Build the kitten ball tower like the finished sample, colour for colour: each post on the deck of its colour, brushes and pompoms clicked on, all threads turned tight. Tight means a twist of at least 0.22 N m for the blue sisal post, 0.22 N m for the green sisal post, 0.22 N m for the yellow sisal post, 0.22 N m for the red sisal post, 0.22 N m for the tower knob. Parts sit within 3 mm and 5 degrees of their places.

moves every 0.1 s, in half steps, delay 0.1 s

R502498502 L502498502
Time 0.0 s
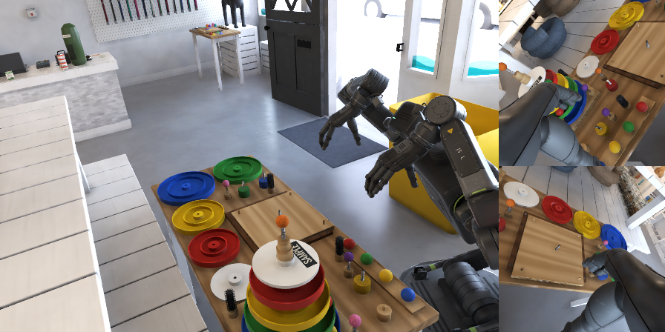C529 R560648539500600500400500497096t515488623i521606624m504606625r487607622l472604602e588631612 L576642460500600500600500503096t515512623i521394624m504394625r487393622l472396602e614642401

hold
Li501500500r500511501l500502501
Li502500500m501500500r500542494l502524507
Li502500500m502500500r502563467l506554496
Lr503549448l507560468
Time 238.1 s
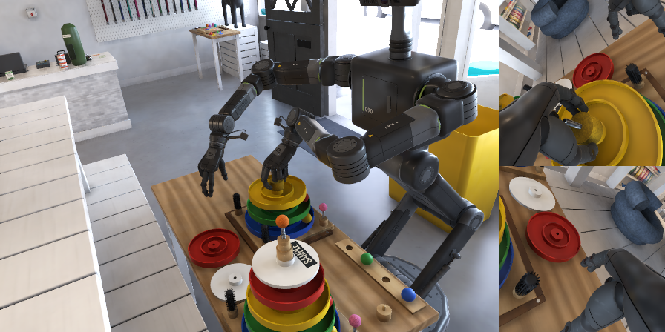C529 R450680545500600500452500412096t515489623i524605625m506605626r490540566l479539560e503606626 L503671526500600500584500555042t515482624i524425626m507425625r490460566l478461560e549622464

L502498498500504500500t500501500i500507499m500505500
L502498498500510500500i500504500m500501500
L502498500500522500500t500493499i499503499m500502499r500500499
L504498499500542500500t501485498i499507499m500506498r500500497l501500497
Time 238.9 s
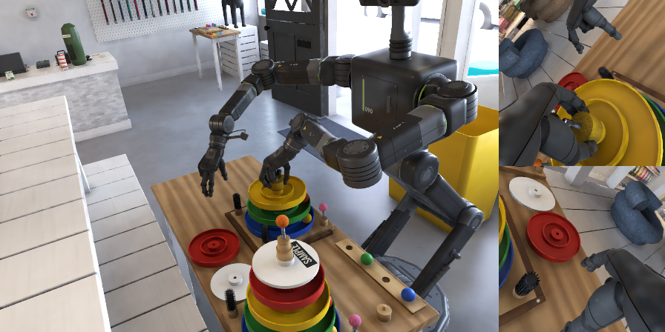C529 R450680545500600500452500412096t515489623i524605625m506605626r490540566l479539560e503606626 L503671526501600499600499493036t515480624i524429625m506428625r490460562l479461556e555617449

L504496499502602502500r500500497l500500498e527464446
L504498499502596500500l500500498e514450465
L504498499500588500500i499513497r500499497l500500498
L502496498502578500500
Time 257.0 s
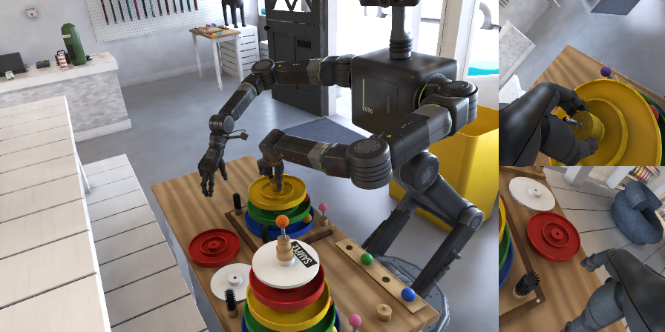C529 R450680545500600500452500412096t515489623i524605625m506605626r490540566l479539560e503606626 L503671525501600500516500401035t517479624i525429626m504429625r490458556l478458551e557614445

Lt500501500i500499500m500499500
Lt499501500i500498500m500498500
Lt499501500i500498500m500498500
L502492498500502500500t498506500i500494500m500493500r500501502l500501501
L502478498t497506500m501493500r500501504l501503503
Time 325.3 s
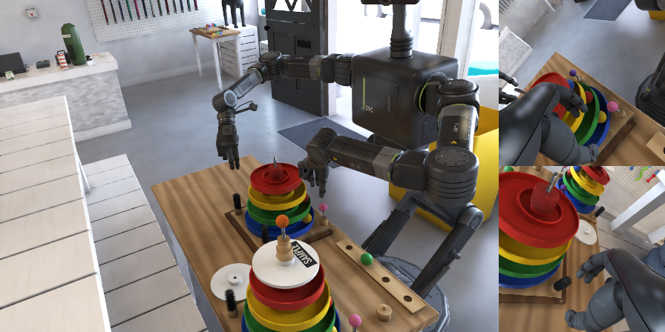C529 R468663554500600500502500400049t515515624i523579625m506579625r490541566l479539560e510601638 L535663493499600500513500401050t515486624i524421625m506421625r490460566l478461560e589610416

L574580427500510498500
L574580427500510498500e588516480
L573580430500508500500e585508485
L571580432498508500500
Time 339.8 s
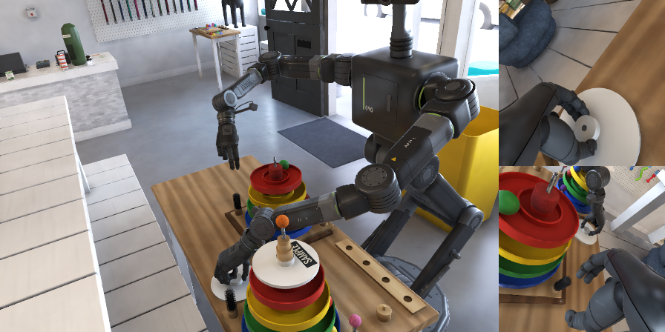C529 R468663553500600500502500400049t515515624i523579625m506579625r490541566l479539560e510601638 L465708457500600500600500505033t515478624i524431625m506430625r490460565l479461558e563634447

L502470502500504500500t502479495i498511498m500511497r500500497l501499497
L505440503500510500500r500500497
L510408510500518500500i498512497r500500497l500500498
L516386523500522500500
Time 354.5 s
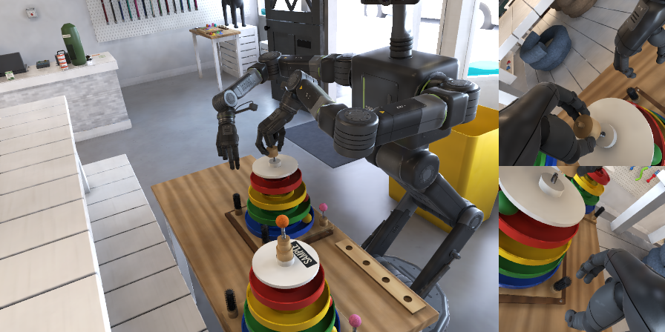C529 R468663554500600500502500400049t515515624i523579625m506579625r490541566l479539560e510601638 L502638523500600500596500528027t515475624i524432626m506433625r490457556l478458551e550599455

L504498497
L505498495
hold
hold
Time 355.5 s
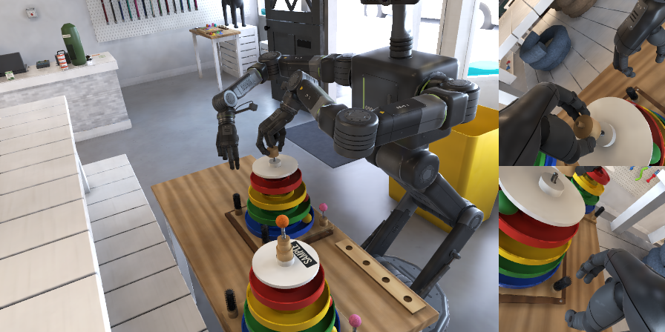C529 R468663553500600500502500400049t515515624i523579625m506579625r490541566l479539560e510601638 L502639524500600500596500528027t515475624i524432626m506433625r490457556l478458551e550599455

L507504507
L504506501
L504510499
L502510500
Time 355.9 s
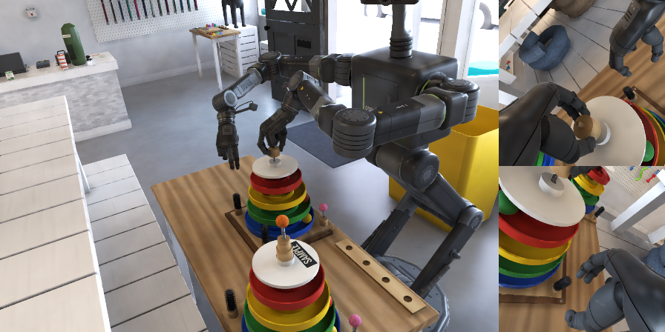C529 R468663554500600500502500400049t515515624i523579625m506579625r490541566l479539560e510601638 L503640525500600500596500528027t515475624i524432626m506433625r490457556l478458551e549600456

L502510500
L502508500
L504510499
L504510497
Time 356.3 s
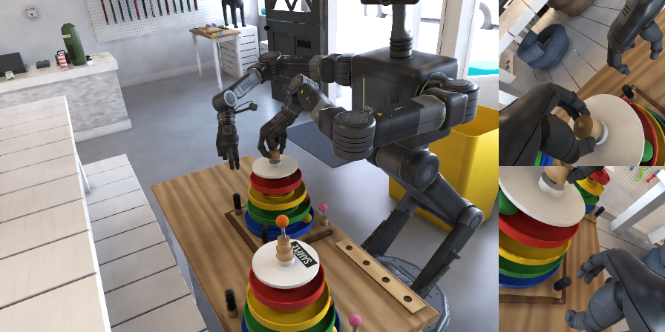C529 R468663553500600500502500400049t515515624i523579625m506579625r490541566l479539560e510601638 L503642525500600500596500528027t515475624i524432626m506433625r490457556l478458551e549601456

hold
L502502500
Lt503479494
hold
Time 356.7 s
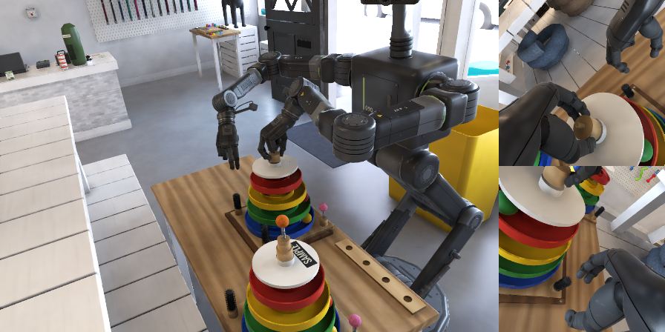C529 R468663553500600500502500400049t515515624i523579625m506579625r490541566l479539560e510601638 L503644525500600500596500528027t515475624i524433626m506434625r490457556l478458551e550602456

L504498499500500498500
hold
Lt503477493i498512496m500508497
L502498500500504500500t502481495i499510497m500507498
L502498500500520500500t502482495m500506498
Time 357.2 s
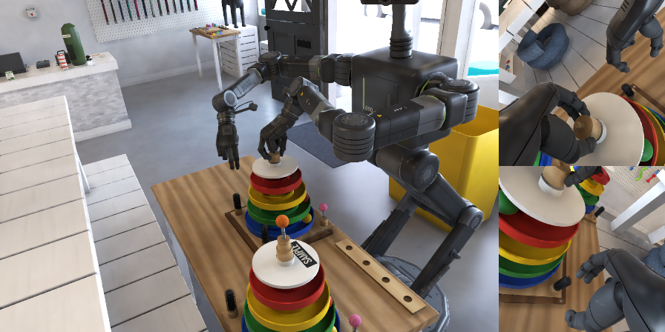C529 R468663554500600500502500400049t515515624i523579625m506579625r490541566l479539560e510601638 L503644525500600499596500528027t515475624i524433625m506434625r490457556l478458551e550602456

L502498500500544500500t502483496i499509498
L502498500502572498500e527502448
L502500500502592498500t502484496m500505498
L502500500502602500500e536502443
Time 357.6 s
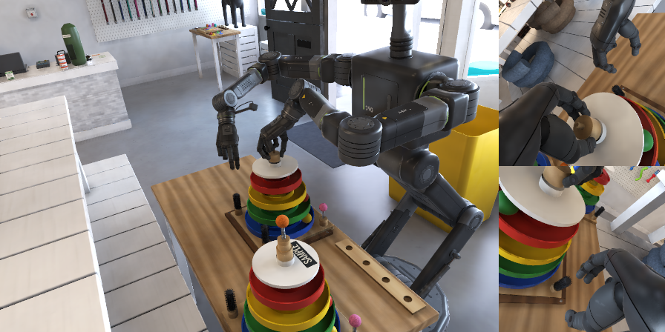C529 R468663553500600500502500400049t515515624i523579625m506579625r490541566l479539560e510601638 L503644525501600499600499491028t515476625i525433625m506434625r490457556l478458551e555603447

L504500501502604500500t502483496
L504498501500600500500t502481495i498510497m500506498
L504500499500596500500t503480494i498511497m500507498
L504500499500596500500t503479494i498512497m500508498
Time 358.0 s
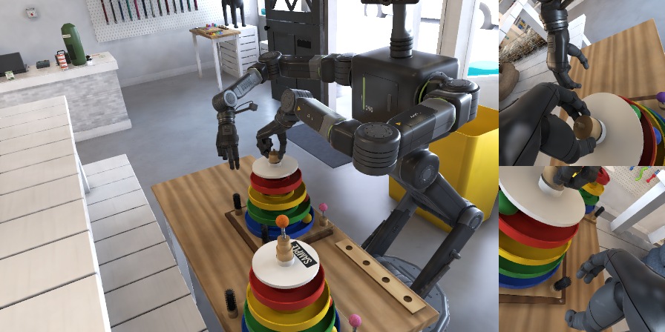C529 R468663553500600500502500400049t515515624i523579625m506579625r490541566l479539560e510601638 L503644525501600499576499435027t515475624i524433625m506433625r490457556l478458551e559604441

L504498499500598500500
L504500499500600500500
L506500499500608500500t502482495i498510497m500506498e462506562
L506500499500614500500t502480495i498511497m499507498
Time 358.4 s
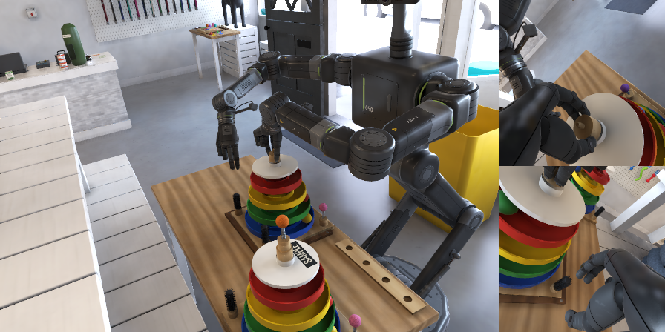C529 R468663554500600500502500400049t515515624i523579625m506579625r490541566l479539560e510601638 L503644526500600500509500400027t516475624i524433625m506434625r490457556l478458551e554609448

L506500499500616500500t502479494i498512497e452480594
L506500499500606500500t502482495i499511497e458456593
L506500499500584502500t502479494i499512497e469442577
L504498497498558502500
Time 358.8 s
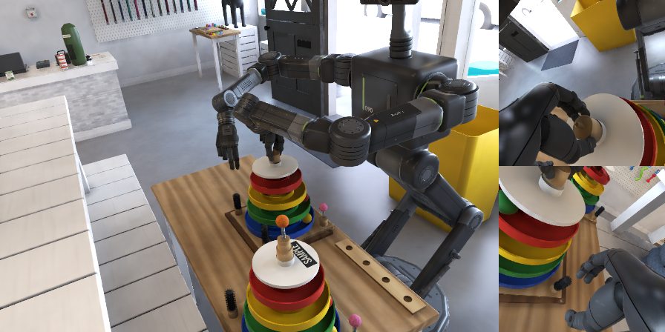C529 R468663554500600500502500400049t515515624i523579625m506579625r490541566l479539560e510601638 L503644526501600501438501421027t516475624i524433625m505434625r490457556l478458551e546602465

L504498497498532502500t502479494i498511497m501506498
hold
hold
hold
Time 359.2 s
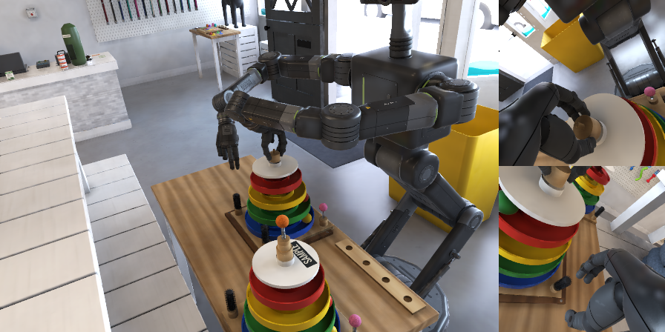C529 R468663554500600500502500400049t515515624i523579625m506579625r490541566l479539560e510601638 L503644526500600501424501435027t515475624i524433625m506434625r490457556l478458551e545600469

L504500497498498500500t501489498i499506499m500503499
L504500497498492500500t501500500i500501500m500501500
L504500497498478502500t500501500i500499500m500499500
L504500497498460502500t500501500i500498500m500498500e512496457
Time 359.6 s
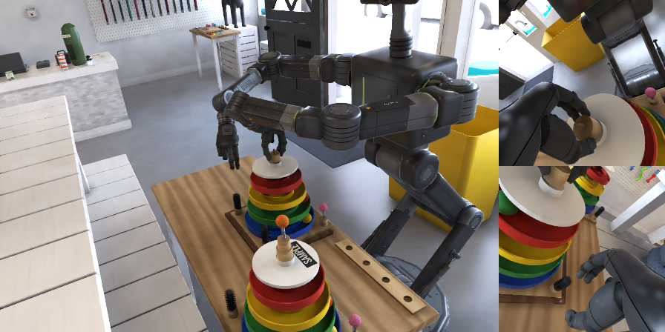C529 R468663554500600500502500400049t515515624i523579625m506579625r490541566l479539560e510601638 L503644526500600500428500430030t515478625i524432626m506433625r490457556l478458551e545601468

L504498497498434502500t501501500i500497500m500498500
L502496498500410500500t501502500i500497500m500497500
L504496497502394500500t501504500i500496500m500495500r500502503l501502502e542488407
L504496497502388502500t500502500r500503504l501503503
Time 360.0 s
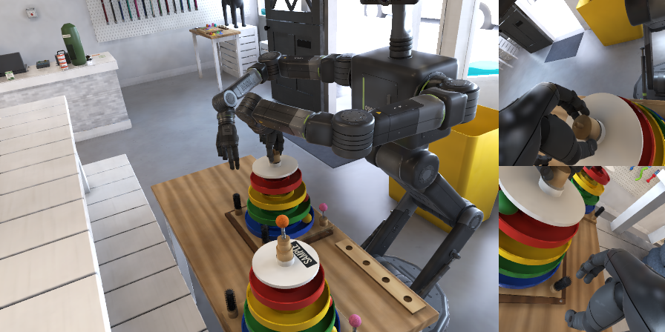C529 R468663553500600500502500400049t515515624i523579625m506579625r490541566l479539560e510601638 L503645525500600499477499403036t516480625i524428626m506429625r490458557l478459552e552599452

L504496499500394502500r500502506l500501505e543446433
L502496502502402502500l500500504e537424457
L502496502502414502500l500500502
L502496500502420502500r500500502l500500502
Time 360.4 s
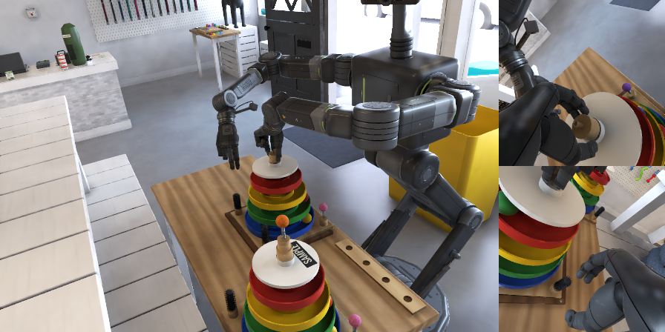C529 R468663553500600500502500400049t515515624i523579625m506579625r490541566l479539560e510601638 L503645525500600499538499408039t516481625i524427626m506427625r490460562l478461556e558590443

L502496500502426500500r500500502
L504496499500428500500r500500502l501500502e502444524
L504498501500426500500r500500502e493484518
L502498500500422500500l501500501e481526516
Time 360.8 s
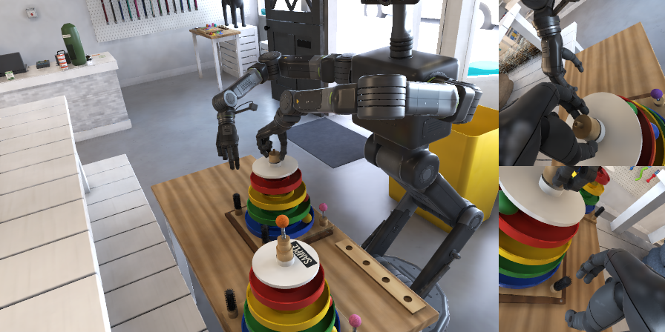C529 R468663554500600500502500400049t515515624i523579625m506579625r490541566l479539560e510601638 L503644525500600499583499444039t516481625i524427626m506427625r490460565l479461559e560575445

L500496500502414500500l500500501e471542521
L500498498500400500500
L502496500500390500500
L502498500498382500500
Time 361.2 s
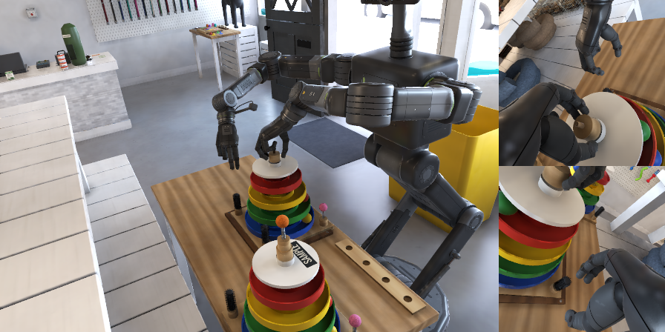C529 R468663553500600500503500400049t515515624i523579625m506579625r490541566l479539560e510601638 L503644525501600500600499508039t516481625i524427626m506427625r490460566l478461560e554579453

L502496500498384500500e454530592
L502496500498388500500
L504500497500400500500
L504500497500422500500
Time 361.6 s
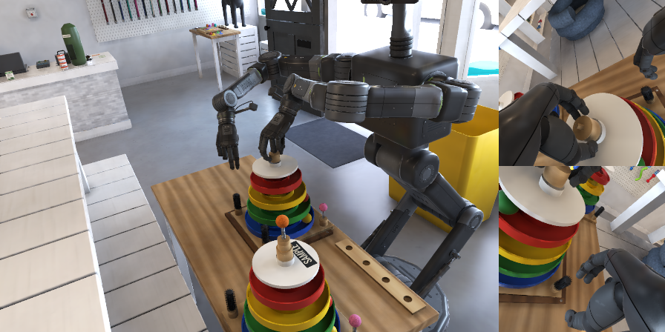C529 R468663554500600500502500400049t515515624i523579625m506579625r490541566l479539560e510601638 L503644525500600500566500575039t516481625i524427626m506427625r490460566l478461560e546584470

L506498499500448498500
L506498499498474498500
L504498499
hold
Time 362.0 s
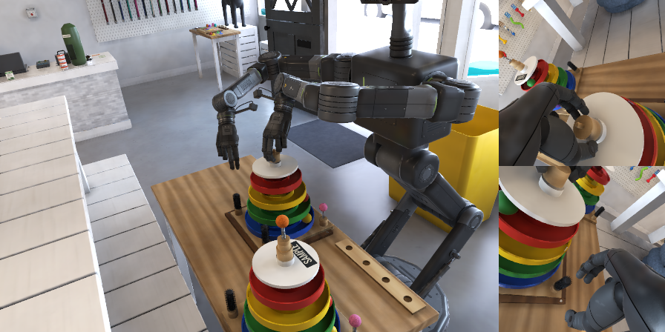C529 R468663553500600500502500400049t515515624i523579625m506579625r490541566l479539560e510601638 L503644525500600500546500589039t516481625i524427626m506427625r490460566l478461560e545586475

hold
L502498498502502500500t499495500i499505500m500504500
L502498498502504500500t499494500i499506500m500505500
L504498499500504500500t500494500i500506500m500505500
L504498499500508500500t500500499i500506500m500505500
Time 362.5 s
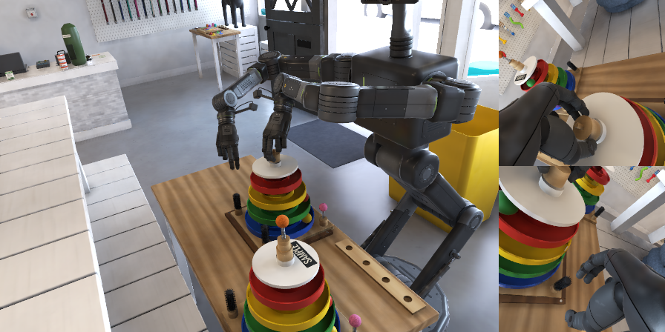C529 R468663554500600500502500400049t515515624i523579625m506579625r490541566l479539560e510601638 L503644525501600500548499588032t515478625i523431626m506431625r490460566l478461560e545586475

L502498500500522500500i500501500m500505500
L502498498500540502500t500493499i499503499m500502499
L502498500500568502500t501484497i499506498m500503498r500500498l501500498
L502498500500594500500t501482497i499508498m500504498r500500497e520514421
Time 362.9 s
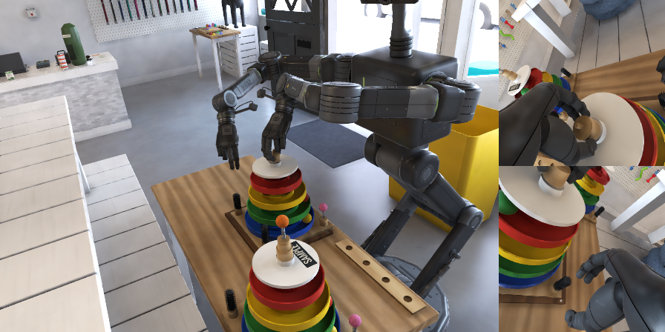C529 R468663553500600500502500400049t515515624i523579625m506579625r490541566l479539560e510601638 L503644525501600500560500580030t515478624i524433626m506433626r490460566l478461560e545586472

L502498500500610500500t501484496m500505498r500500497l501500497
L502498500502616500500r500500497
L502498500502618500500t501483496i499509498m500506498r500500497l501500498
L502498500500616500500t501480495i499511497m500508497r500500497l500500498e542520419
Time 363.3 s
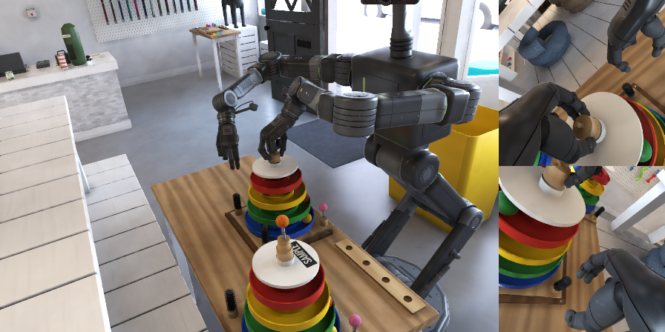C529 R468663553500600500502500400049t515515624i523579625m506579625r490541566l479539560e510601638 L503644525501600500599499510028t515475624i524433626m506433625r490460562l479461556e553590450

L502498500500608502500t501479494r500500497l500500498
L502496500502598502500l500500498
L502496500502592500500t501481495r500499497l500499498
L500498500502588500500t500486497i499508498m500506498l500499498
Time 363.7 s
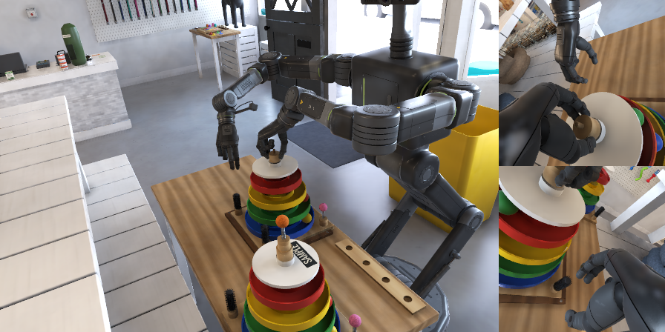C529 R468663553500600500502500400049t515515624i523579625m506579625r490541566l479539560e510601638 L503644525500600499585499447027t515475624i524433626m506433625r490460559l479461554e558593441

L500498500500586500500t501483496i499509498
L502498500500588502500t501480494i498510497m500507497r500499499l500499499e485530519
L502498500500592502500t500479494i498511497m500508497l500499499
L502498500500594500500r499499499l500499499
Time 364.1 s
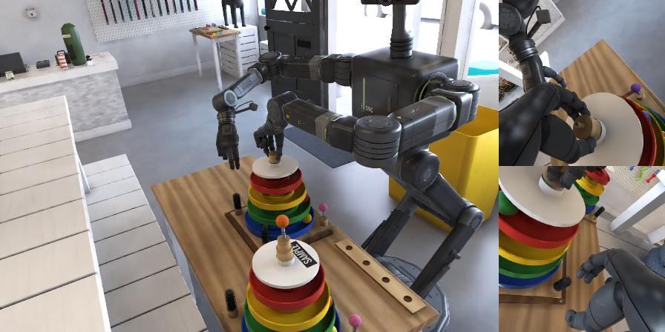C529 R468663554500600500502500400049t515515624i523579625m506579625r490541566l479539560e510601638 L503644525500600499532500405027t516475624i524433626m506433625r490459557l478459552e557601443

L502498500500604500500r499499499e456522573
L502498500500614500500
L502498500500616500500e452482606
L504498499498612500500e457464611
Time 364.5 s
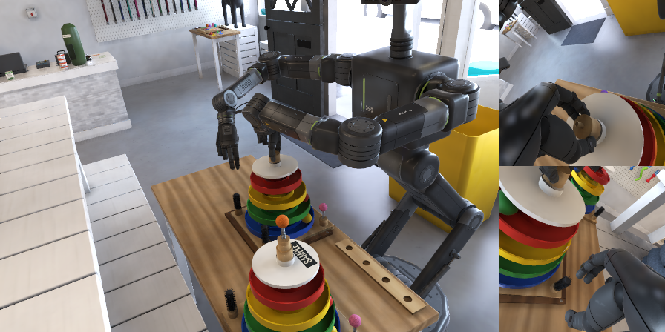C529 R468663553500600500502500400049t515515624i523579625m506579625r490541566l479539560e510601638 L503645525500600501460500408027t516475624i524433626m506433625r490458556l478458551e548603459

L504496499498590500500
L502496500498566500500
L504496499498538500500
hold
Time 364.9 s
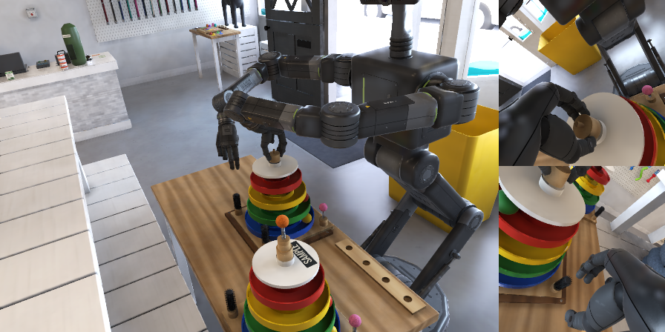C529 R468663554500600500502500400049t515515624i523579625m506579625r490541566l479539560e510601638 L503645526500600501419501442027t516475624i524432626m506433625r490458556l478458551e544600472

hold
Lt499483495i499510497m500507497r500499500
L502496498498496500500t499493499i500504499m500503499
L502496498498480500500t500501500i500499500m500499500r500501500e505496483
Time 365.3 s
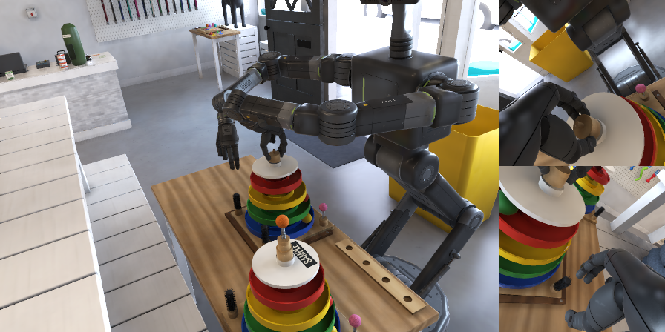C529 R468663553500600500502500400049t515515624i523579625m506579625r490541566l479539560e510601638 L503645526500600501415500447027t516475624i524432626m506433625r490458556l478458551e544599474

L504498499500458500500r500501500
L504498497500430500500t500502500i499499500m500499500
L504498497500404500500t501502500i499498500m500498500e529502405
L504498497500386500500t501503500i500495500m500495500
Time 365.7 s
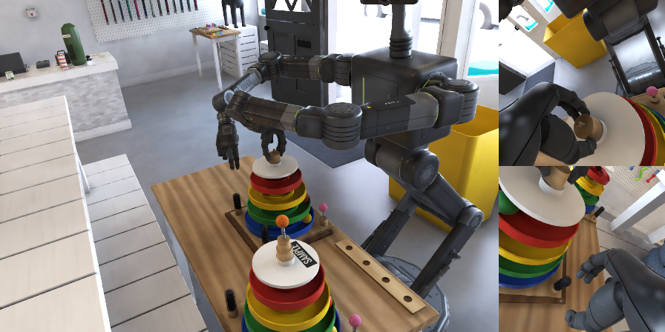C529 R468663554500600500502500400049t515515624i523579625m506579625r490541566l479539560e510601638 L503645526499600500433499426032t515477625i524430626m506432625r490458556l478458551e546600466

L504498497500380500500t500503500i500495500m500495500r500502503l500501501e550476397
L504498499502388500500t499502500i500497500m500497500r500501506l501502505e546452420
L504496499502400502500i500500499r500501504l501501504
L504496499500410502500r500500502l500501503e531420470
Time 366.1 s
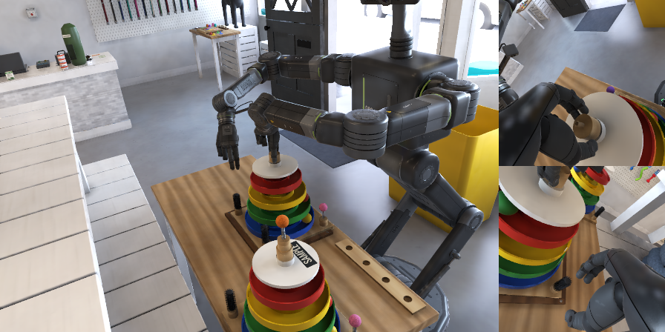C529 R468663553500600500503500400049t515515624i523579625m506579625r490541566l479539560e510601638 L503644525500600499515499401040t516480625i524425626m506426625r490460560l478460554e557591444

L504498499500420502500i500501500r500499504l501502503
L502498500502426500500
L502498500502428500500l501500502
L504498499500428500500r500500502e499466518
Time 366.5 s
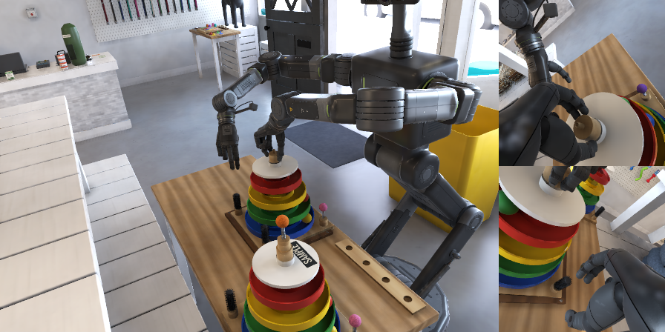C529 R468663554500600500502500400049t515515624i523579625m506579625r490541566l479539560e510601638 L503645525500600499565499424039t515481625i524426626m506426625r490459564l479462558e561575444

L504498501500426500500l500499501e489512508
L502498500502424500500r500501501l500500501e477550508
L500496498500414502500l500500501e468552524
L500498498500398500500
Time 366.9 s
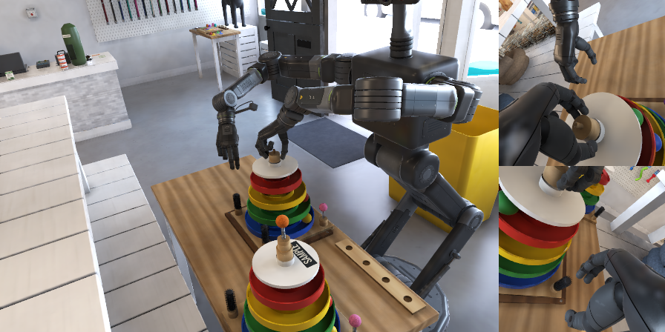C529 R468663553500600500502500400049t515515624i523579625m506579625r490541566l479539560e510601638 L503645525501600500594499466039t515481625i524426626m506426625r490459566l479461559e557581447

L502496502500384500500
L502496502498378500500
L502498502498376500500
L502498500498384500500
